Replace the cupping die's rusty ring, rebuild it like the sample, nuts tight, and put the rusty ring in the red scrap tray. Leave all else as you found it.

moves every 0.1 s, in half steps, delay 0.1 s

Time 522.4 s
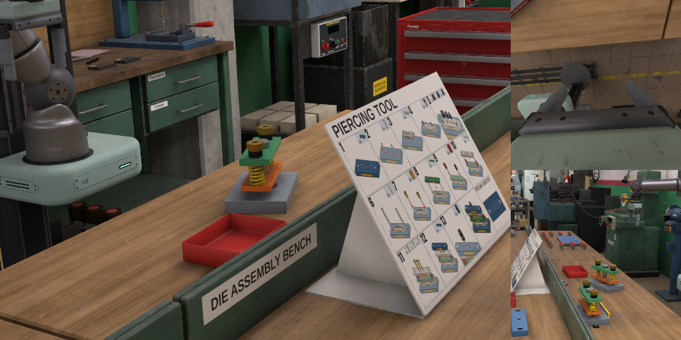C517 R401563631500600500446500416110e347506703

hold
R507502501500504500500
R514506503500512500495
R533510505500526500500
R552516510500542500493
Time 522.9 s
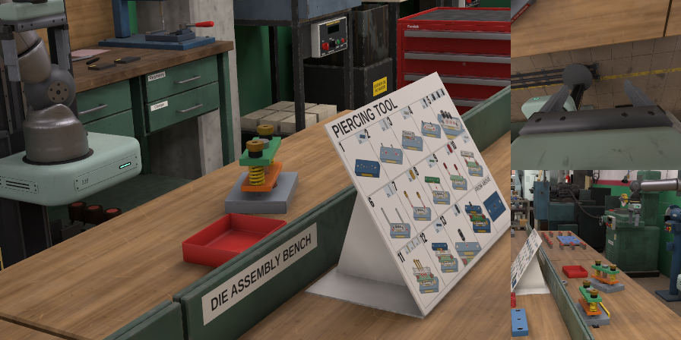C517 R404564631500600500440500420105e348506703

R576524515500560500500
R594532516500578500492
R608536518500588500500
R615538519500594500493
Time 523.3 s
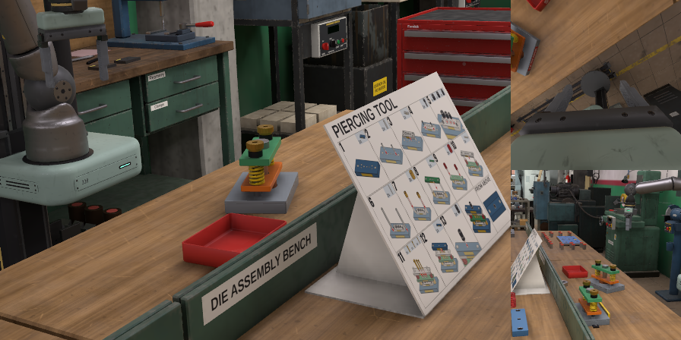C517 R422570634500600500409500459090e362502703

R618538520499596498500
R620538520499598498493
R621538521500598500500
R621538521500598500492
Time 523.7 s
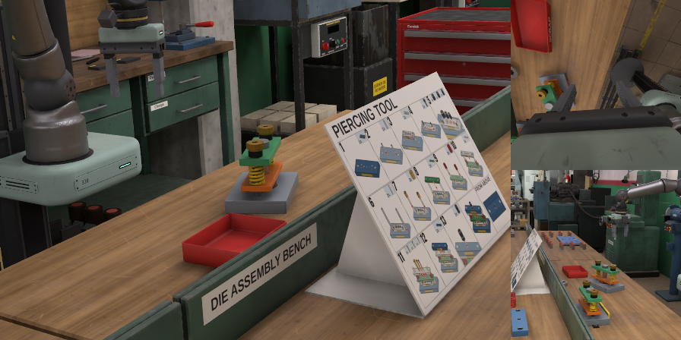C517 R448579639500600501405499531076e377503695

R620538520499598498500
R621538521499598498494
R616538521498594501500
R612538521498590501495e574548455
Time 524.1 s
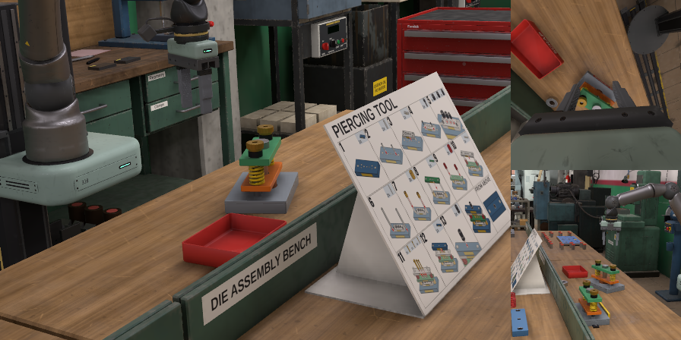C517 R474587643500600501452499588062e394509686

R598532518499580498500e561552454
R577526512499566498500e552544469
R557518510499548498500e541530484
R536510506499530498500e530514500
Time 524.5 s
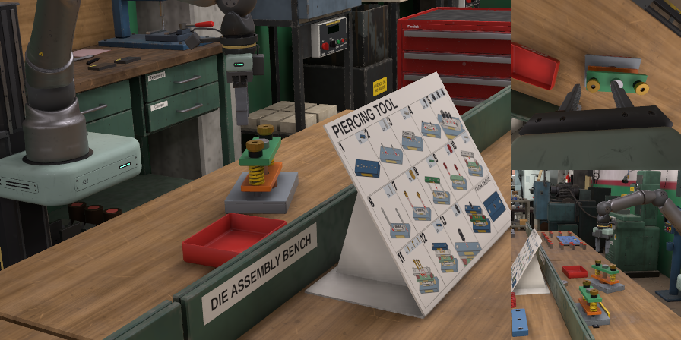C517 R494594647499600500506500600057e409520677

R519504503499516498500e518502505
Re506498504
hold
hold
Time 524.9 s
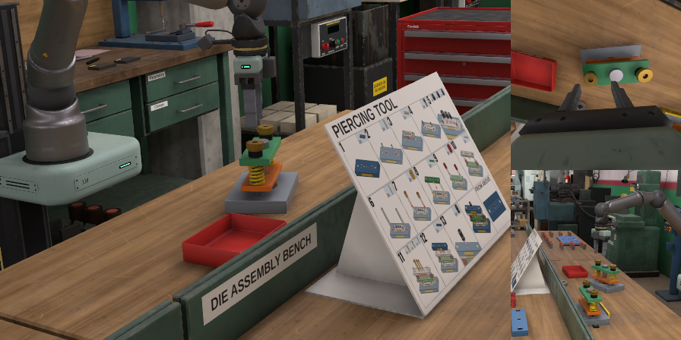C517 R498595648500600500516500599057e414521678

hold
R498514495500500500496
R498528490501500502491
R501540487
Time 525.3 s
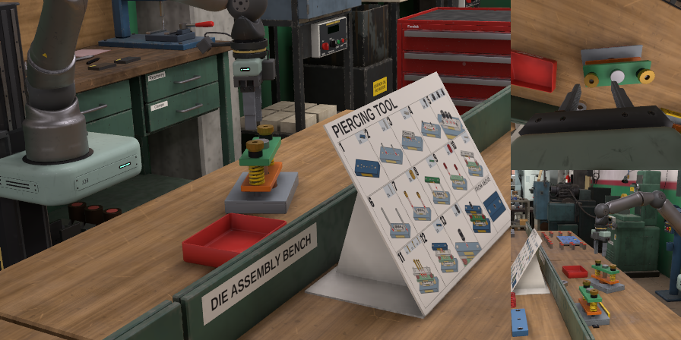C517 R498597647500600500516500599047e414522677

R501546487500500500496
R499542492
R498530496
R500516500
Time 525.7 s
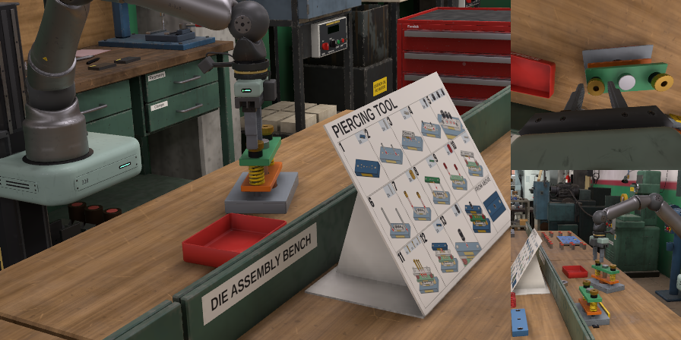C517 R498606645500600500516500599044e415525674

hold
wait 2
R500500500500498500476
R500500500500490500500
R500500500500462500500e490512482
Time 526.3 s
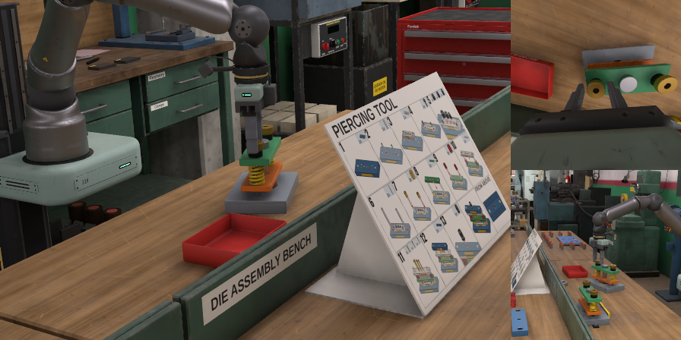C517 R498607645500600500516500599033e415526673

R500500500500432500500
R500500500500408500500
R500500500500396500500
R500500500502390499500
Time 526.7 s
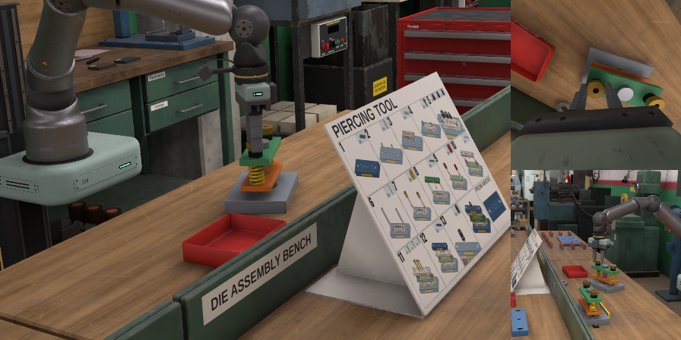C517 R498607645500600500470500596032e413529669

R500500500502392499500
R500500500500392500500
R500500500500392500500
R500500500502392499500
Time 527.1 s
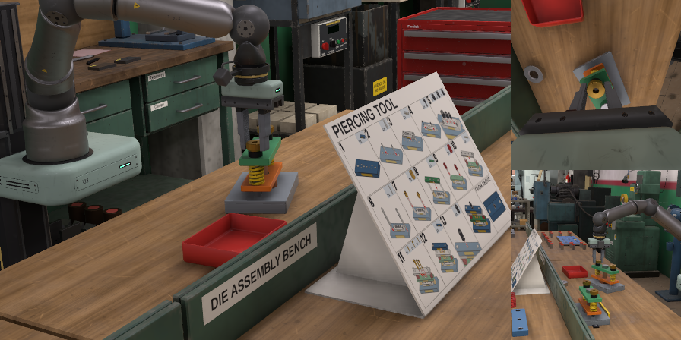C517 R498607645500600500409500542032e410534664

R498500501502394499500
R498500501500394500500
R498500501500392500500
R498500501500392500500
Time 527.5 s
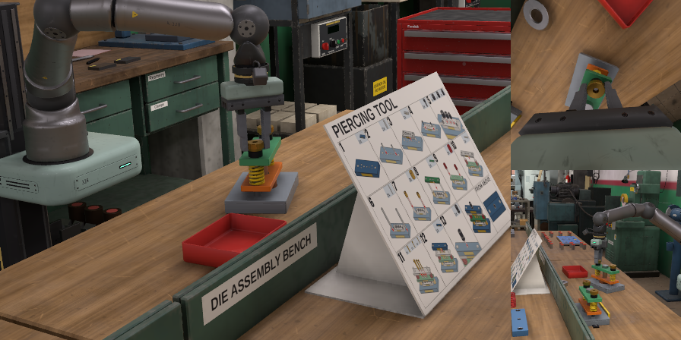C517 R498607645500600500408500462032e409540659

R498500501500392500500
R498500501500392500500
R498500501500392500500e499514492
R498500501500394500500
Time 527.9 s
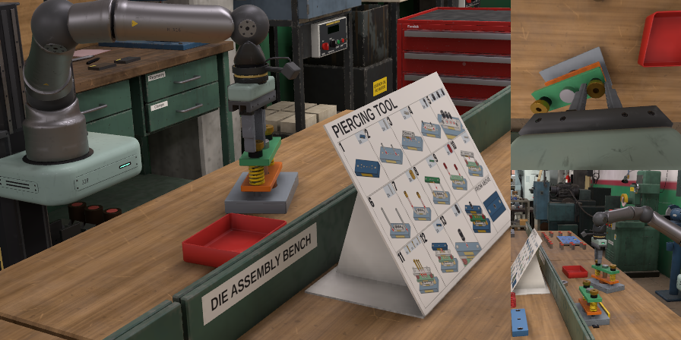C517 R498607645500600500466500406032e408546655

R498500501500394500500
R497500499500392500500
R497500499500392500500
R497500499500392500500
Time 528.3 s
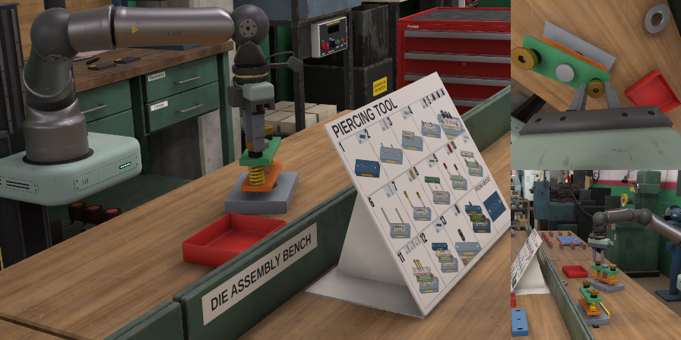C517 R498607645500600500546500411032e407550653

R497500499500392500500
R497500499500392500500
R499500498500394500500
R499500498500392500500e501508497
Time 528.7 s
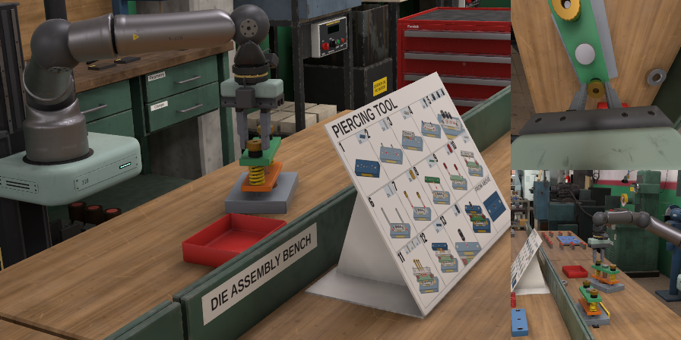C517 R498607645500600500596500473032e408554651

R499500498500394500500e497492503
R499500498500404500500
R499500498500420500500
R499500498500452500500
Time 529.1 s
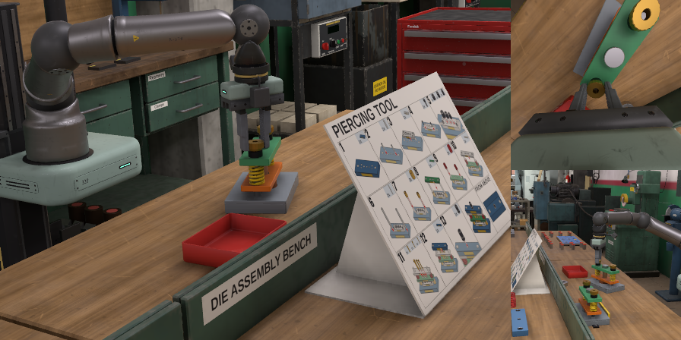C517 R498607645500600500587500550032e408555651

hold
hold
hold
R499500498500502500512
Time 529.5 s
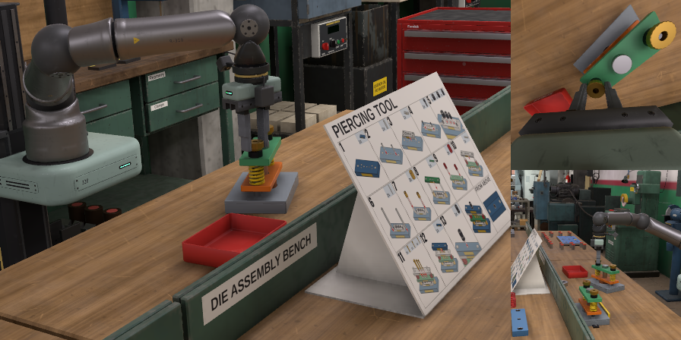C517 R498607645500600500574500567032e408556650

R499500498500510500500
R500500500500538500500
R501500502500570500500
R501500502500592500500
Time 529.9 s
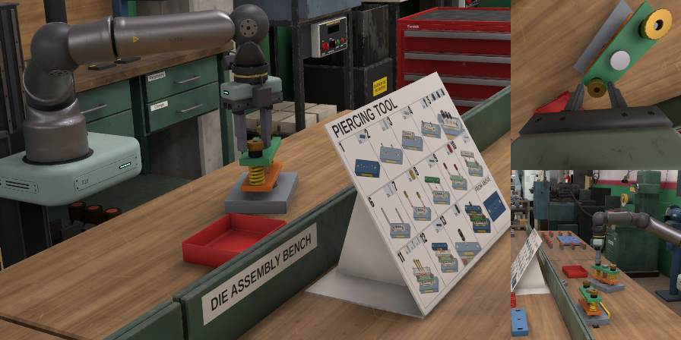C517 R498607644500600500586500550044e408555651

R500500500500604500500
R501500502500608500500
R500500500500608500500
R500500500500608500500
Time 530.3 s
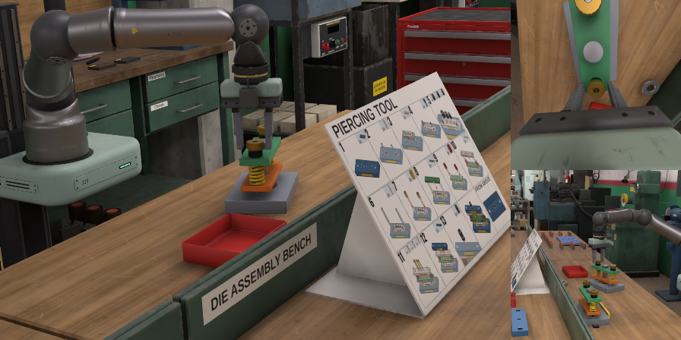C517 R498607645500600500597500474044e408550653

R500500500500610500500
R500500500500610500500
R500500500500608500500
R500498500500608500500
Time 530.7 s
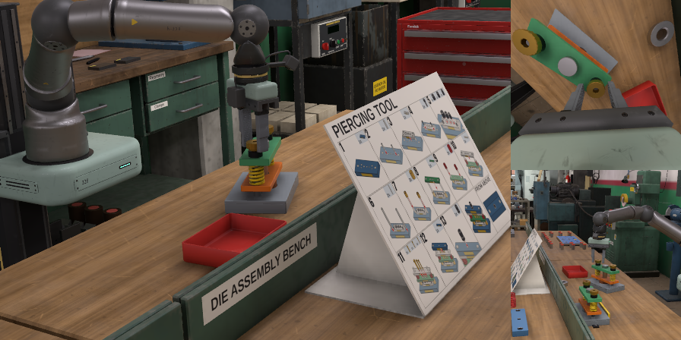C517 R498607645500600500545500411044e408544656

R500500500500610500500
R500500500500610500500
R500500500500608500500
R500500500500608500500
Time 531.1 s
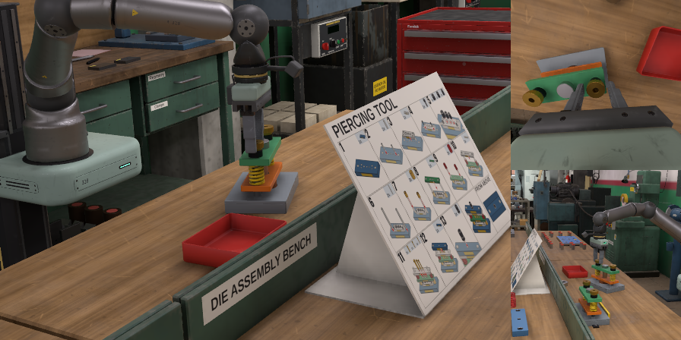C517 R498607645500600500464500407044e409538660

R500500500500608500500
R500498500500610500500
R500498500502610499500
R500500500500608500500
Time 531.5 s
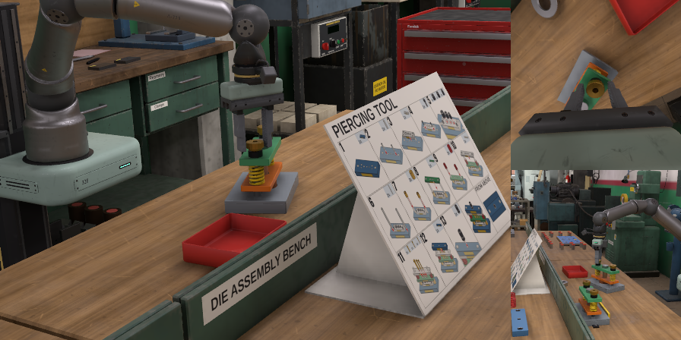C517 R498607645500600500406500465044e411533665

R500500500500608500500e504492509
R500500500500610500500e496504495
R499502498500610500500e498502496
R500500500500608500500e500498500
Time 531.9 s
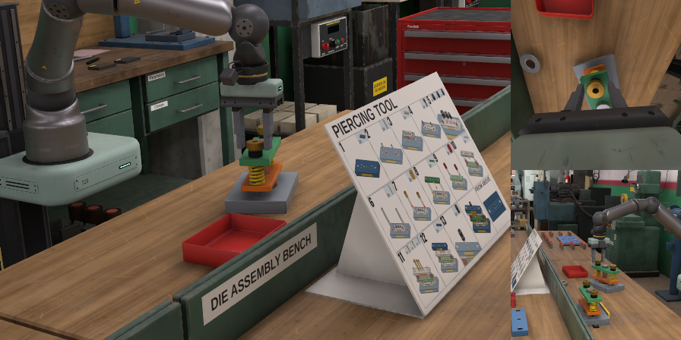C517 R498607644500600500411500546044e412531667

R501500502500606500500
R500500500500598500500
R501500502500582500476
R500498500500546500500
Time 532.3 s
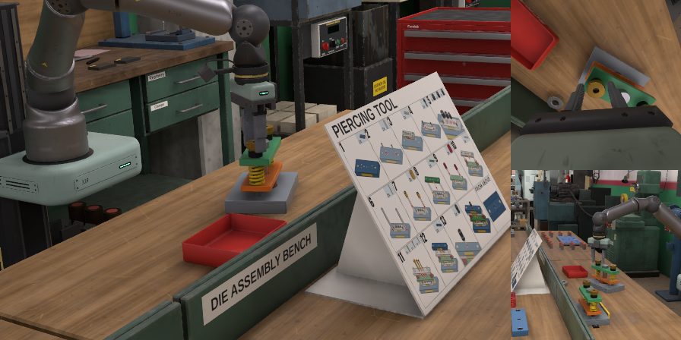C517 R498607645500600500468500595044e413529669

R500500500500506500500
R500500500500464500500
R500500500500430500500
R500500500500408500500
